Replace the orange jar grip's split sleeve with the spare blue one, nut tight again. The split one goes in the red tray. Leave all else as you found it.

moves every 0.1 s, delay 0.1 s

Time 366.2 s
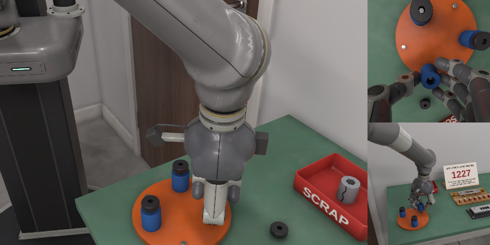C534 R513612360501599512512488599028t500476675i530518676m500527679r470518676e432490373

R499505500
R499505500
R500505500
R500506500
R500506500
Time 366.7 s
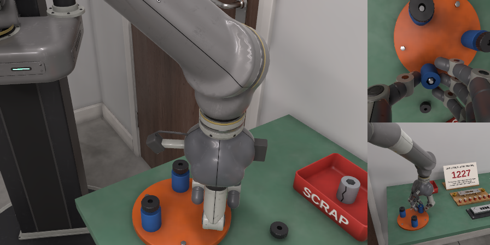C534 R513615360501599512512488598028t500476675i530518676m500527679r470518676e433491373

R500505500
R500505500
R499504500
R499503500
hold
hold
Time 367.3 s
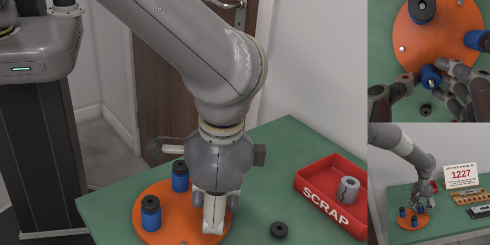C534 R513617360501599512512488599028t500476675i530518676m500527678r470518676e433492372

R500500500t500506499m500486496
hold
hold
hold
R500500500
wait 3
Rt500506499i500499500m500489497
Rt500502500m500496499
Rt500499500i500501500m500501500r500501500
Rt500498500i500503500m500502500r500502500
Rt500497500i500504500m500503500r500504500
Rt500496500i500505500m500503500r500505500
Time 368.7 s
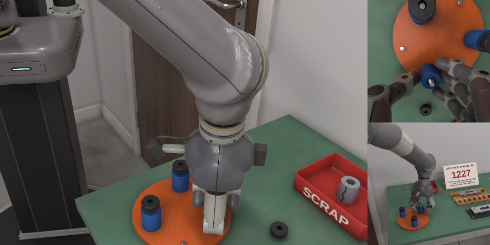C534 R513617360501599512512488599032t500474675i530520676m500529679r470519676e433492372

Rt500491500i500511501m500506499r500511501
Ri500511501m500503499r500511501
Ri500508501r500509501
Ri500504501r500505501
R500499500i500502501
